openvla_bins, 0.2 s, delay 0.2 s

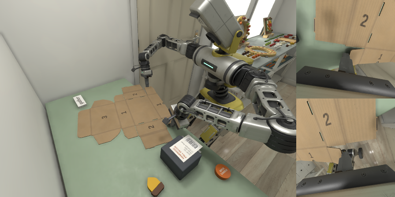R -5 -87 1030, 11 95 30, -32 -25 91, 0. L 129 136 741, -13 54 83, -32 -82 48, 0. Base. Camera 580, 1 -79 -61

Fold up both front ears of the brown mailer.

134 129 110 128 128 128 0 122 112 133 128 128 128 0 128 128 128
